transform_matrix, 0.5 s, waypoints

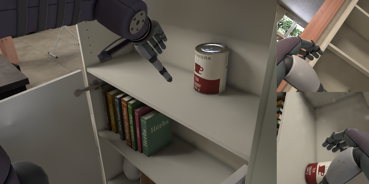R 374 -482 483, 29 -48 -83, 95 27 17, 114, tips 15 -24 137, 21 109 141, 4 109 141, -13 110 136, -28 111 118. L 501 56 601, -13 -99 -4, -90 14 -42, 114, tips 15 24 137, 21 -109 141, 4 -109 141, -13 -110 136, -28 -111 118. Camera -274 -501 753, 87 12 -48, 10 -99 -7
right matrix: -0.141 0.947 0.290 0.374 0.833 0.272 -0.482 -0.482 -0.535 0.173 -0.827 0.483; gripper: 0.114; thumb: 0.015 -0.024 0.137; index: 0.021 0.109 0.141; middle: 0.004 0.109 0.141; ring: -0.013 0.110 0.136; little: -0.028 0.111 0.118
left matrix: -0.425 -0.896 -0.131 0.501 0.018 0.136 -0.991 0.056 0.905 -0.423 -0.042 0.601; gripper: 0.114; thumb: 0.015 0.024 0.137; index: 0.021 -0.109 0.141; middle: 0.004 -0.109 0.141; ring: -0.013 -0.110 0.136; little: -0.028 -0.111 0.118

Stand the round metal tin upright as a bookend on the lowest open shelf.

right matrix: -0.273 0.922 0.276 0.475 0.654 0.388 -0.650 -0.545 -0.706 0.003 -0.708 0.465
left matrix: -0.425 -0.895 -0.131 0.501 0.018 0.137 -0.990 0.055 0.905 -0.424 -0.042 0.601
